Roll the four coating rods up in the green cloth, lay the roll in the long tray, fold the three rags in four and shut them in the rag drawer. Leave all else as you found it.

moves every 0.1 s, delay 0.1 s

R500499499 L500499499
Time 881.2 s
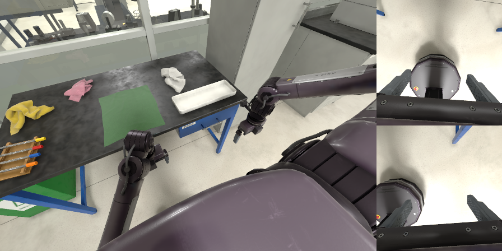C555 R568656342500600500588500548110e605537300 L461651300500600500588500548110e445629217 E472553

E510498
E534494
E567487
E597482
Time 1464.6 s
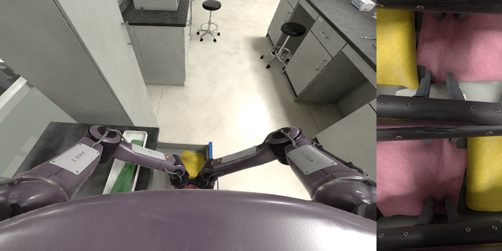C560 R516721276500600501504499600016e572601289 L488721280500600500491500400022e432601290 E500558

R501503496499500500493 L499502498500500500493
R501502496499500500493
L499501498501500500494
R501503498500500500495
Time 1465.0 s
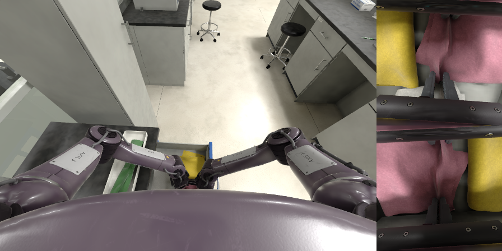C560 R516721275500600500504500600003e572601289 L488721279500600500491500400008e432602290 E500558

L500502499500500500497
hold
L499502499500500499497
hold
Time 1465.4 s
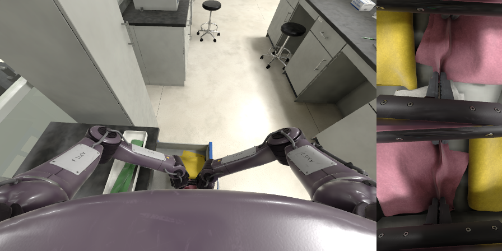C560 R516721275500600501504499600002e572601289 L488721279500600500491500400003e432602290 E500558

hold
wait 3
L500501499
R501501498 L500500499
R501499497 L500498498
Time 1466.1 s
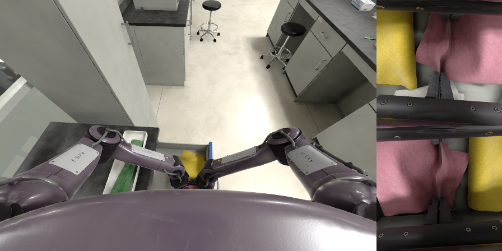C560 R516721275500600501504499600002e572601289 L488721279500600500491501400002e431601290 E500558

R501498498 L500497498
R501495498 L500495498
R500493498 L500494498
R500493499 L500493498
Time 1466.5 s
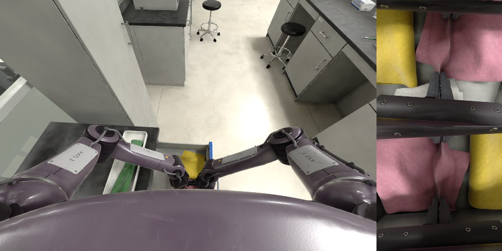C560 R516719274500600500504500600002e573600289 L488719278501600500491500400002e430601290 E500558

R500493499 L500493498
R499493498 L500494498
R500495498 L500495499
R500497499 L500496499
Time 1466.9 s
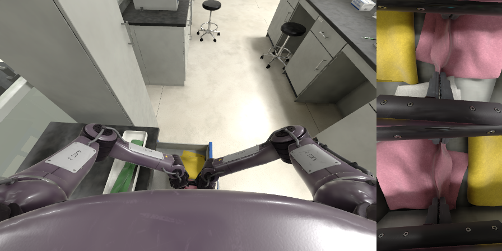C560 R516716274500600500504500600002e574599289 L488716278500600500491500400002e429600291 E500558

R500498499
R500498499 L500499499
hold
hold
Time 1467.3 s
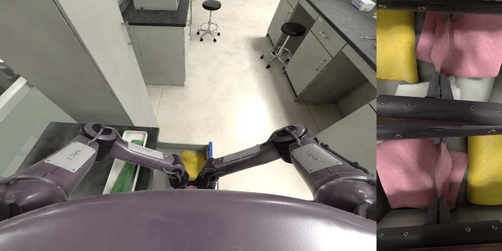C560 R516715273500600500504500600002e574599289 L488716278500600500491500400002e429599291 E500558

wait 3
R500501500
L501500500
hold
hold
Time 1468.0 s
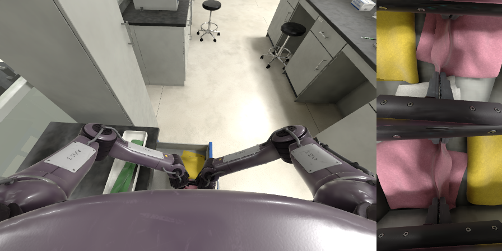C560 R516716274500600500504500600002e574599289 L488716278500600500491500400002e429599291 E500558

hold
R500498498 L500499498
R500497498 L500498498
R501496498500499499500 L501496497
R502494497 L502494496
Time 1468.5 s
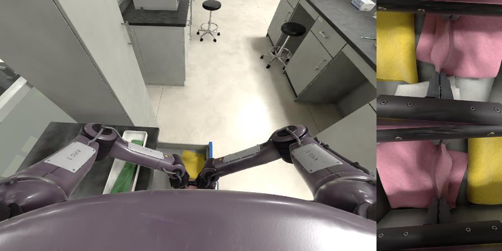C560 R516715273500600500504500600002e574599289 L488715278501600500491500400002e429599291 E500558

R501492496 L502493496
R501491495 L501492495
R500491495 L501492494
R500492496 L500492494500500499500
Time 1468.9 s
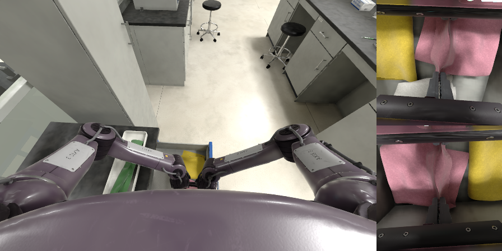C560 R517712272500600500503500600002e576598290 L489712276501600500491500400002e428599291 E500558

R500492496 L500491495501499498500
R500492495501500500500e500496503 L500491495
R500492495 L500492495501500499500
R500492496501500500500 L499492495501501498500e496494503
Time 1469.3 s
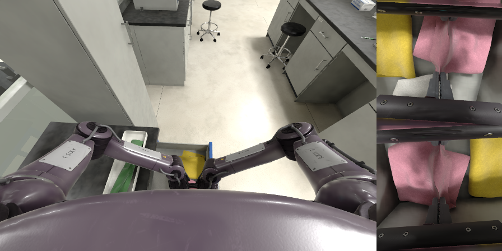C560 R517708270500600501503499600002e577596290 L489708274503600502492502400002e426598291 E500558

R500493497501500500500 L499492495501500498500
R500494497501500500500 L499493496
R500496497 L499495497500500499500
R499497497 L500497498
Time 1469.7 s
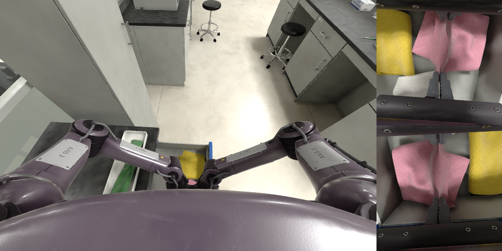C560 R517706269500600502503498600002e577596291 L489705272505600502492503400002e424596292 E500558

L500498498
hold
L500500500501500500500
hold
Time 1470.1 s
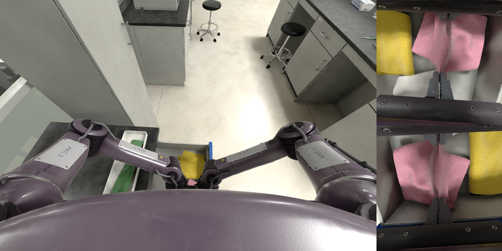C560 R517705269500600502503498600002e577596291 L489705272505600502492503400002e423596292 E500558

hold
R500497498501500500500 L499497498
R500494497 L499494496
R500490496 L499490494500499499500
